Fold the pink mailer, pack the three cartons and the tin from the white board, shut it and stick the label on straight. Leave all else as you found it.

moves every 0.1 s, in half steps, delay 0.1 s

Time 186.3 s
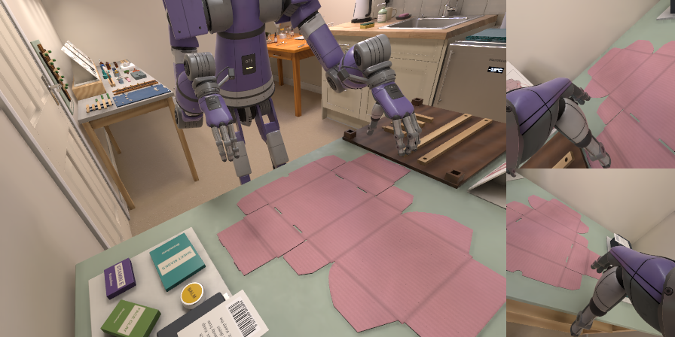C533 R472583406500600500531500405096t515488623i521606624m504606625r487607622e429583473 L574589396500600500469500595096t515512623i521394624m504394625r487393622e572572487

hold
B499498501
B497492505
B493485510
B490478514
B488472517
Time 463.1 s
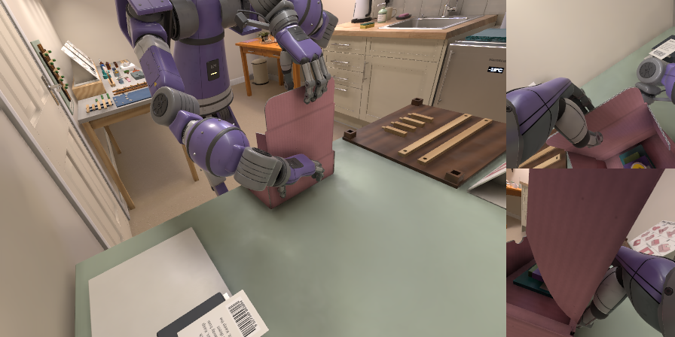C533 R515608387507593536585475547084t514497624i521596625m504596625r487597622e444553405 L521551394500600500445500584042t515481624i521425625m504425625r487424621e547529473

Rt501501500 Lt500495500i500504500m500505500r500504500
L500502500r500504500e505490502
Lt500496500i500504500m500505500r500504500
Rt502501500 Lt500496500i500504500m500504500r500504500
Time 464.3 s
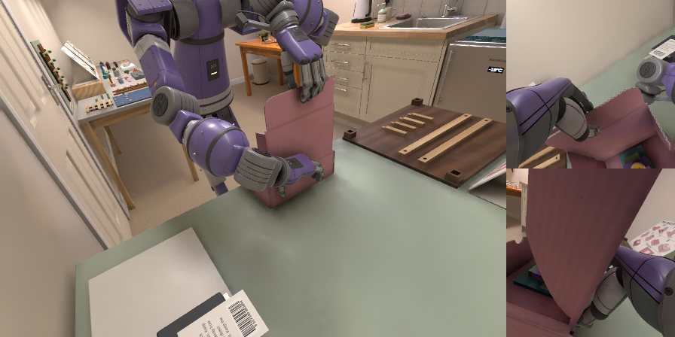C533 R515608387507593537585475547083t515498624i521596625m504596625r487597622e444553406 L521551393500600499445500584014t516468624i521438625m504440625r488438621e548528473

Rt501500501 Lt499496500i500504500m500505500r500504500
Lt500496500i500504500m500505500r500504500
Lt500496500i500504500m500505500r500504500
Lt500496500i500504500m500504500r500504500
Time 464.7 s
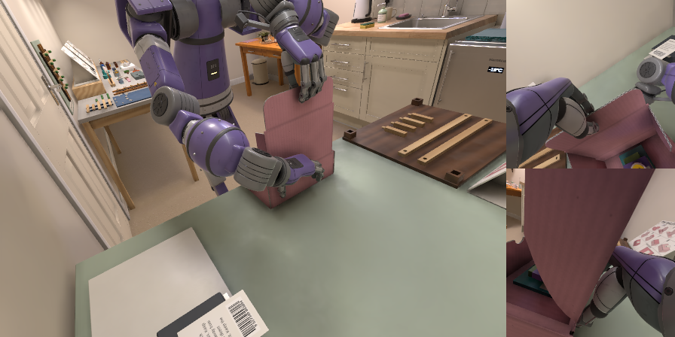C533 R515608387507593537585475547083t515498625i521596625m504596625r487597622e444553406 L521551394500600499445500584004t515463624i521443625m504446625r488443621e548528473

Rt501502500i500499500m500499500 Lt500501500i500504500m500500499r500504500
Rt500507501i500496501m500497500 Li500504500r500504500
Rt500509501i500495501 L500500500t500497499i500502500m500502499r500504500
Lt501485496i500505498m500505499r500505500
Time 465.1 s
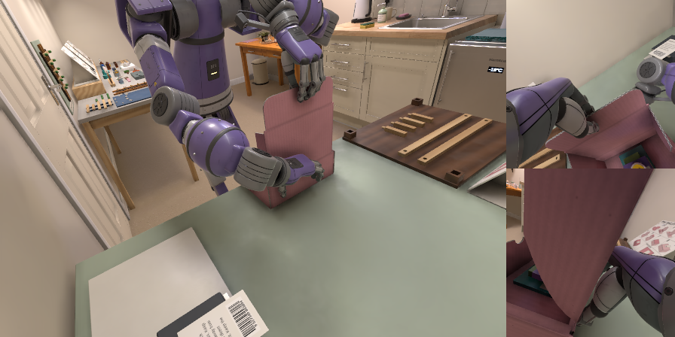C533 R515608387507593537585475547078t515501625i521594626m504594625r487597622e444553406 L521551393500600499445500584002t515464625i521447625m504447625r487447622e548528473

Rt501502500 Lt503474490i499510495m501508497r501503499
Rt501498499i500501499m500501500 Lt504468484i499514492m501510495r501506497
Rt501497499 Lt504469485r501507497
Rt500496499i500503499 Li498514493m500511494r501506497e506488500
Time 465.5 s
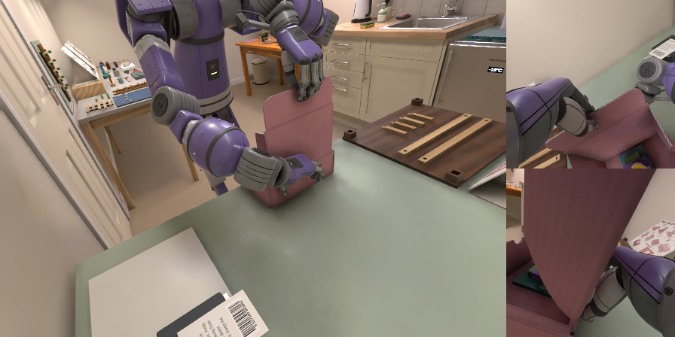C533 R515608387507593537585475547073t515505625i521591626m504594625r487597622e444553406 L521551394500600500445500584000t515461624i523448624m504448625r487448622e548528473

R500500500t500492499i500504500m500502500
Rt500494499 L500500500m501510495r501506497
Rt501494499
Rt501497500
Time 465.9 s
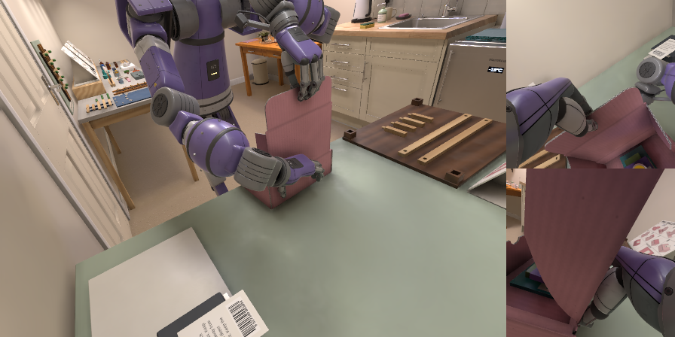C533 R515608387507593537585475547083t514498624i521596626m504596625r487597622e444553405 L521551394500600500445500584000t514460624i518448624m502449625r487449621e549527473

Rt501499500
hold
L498500501499500498500
L499500503496500495500
Rt501501501 L496500506491500493500
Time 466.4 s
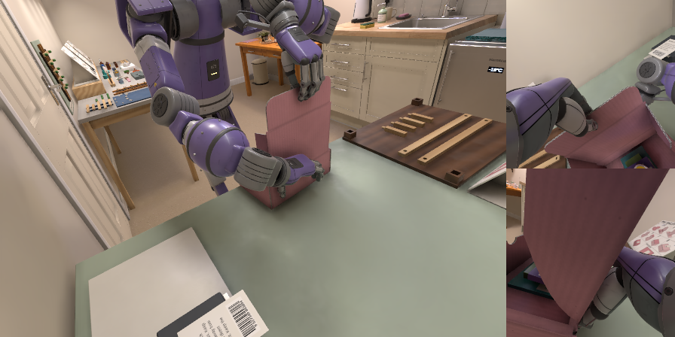C533 R515608387507593537585475547084t515497624i521596626m504596625r487597622e444553405 L521551394500600499446501584000t514460624i518448624m503449625r487449621e549527474

L495500509485498491500
L493500509483498490500
Rt501501500 L492502512479500487500t504471486m502511494
L489504515471500482500
